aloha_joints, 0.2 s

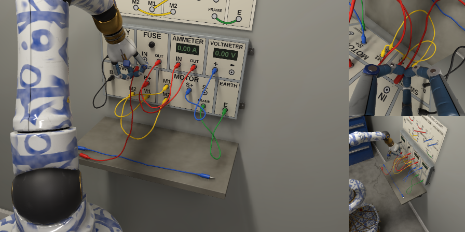R joints -31 24 -20 88 -9 48 -75, 621 98 1065, 40 -16 -90, -4 98 -19, 2, tips 0 -13 133, 1 1 133, -10 6 132. Torso joints 519. Base. Camera -290 -312 1456, 85 25 -47, 30 -95 5
[-0.545, 0.420, -0.341, 1.539, -0.165, 0.843, -1.306, 0.01, 0.000, -0.013, 0.133, 0.001, 0.001, 0.133, -0.010, 0.006, 0.132, 0.519, 0.000, 0.000, 0.000]

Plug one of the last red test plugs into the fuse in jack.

[-0.526, 0.473, -0.350, 1.477, -0.130, 0.839, -1.336, 0.00, 0.000, -0.006, 0.129, -0.008, -0.004, 0.126, -0.003, 0.002, 0.127, 0.519, 0.000, 0.000, 0.000]
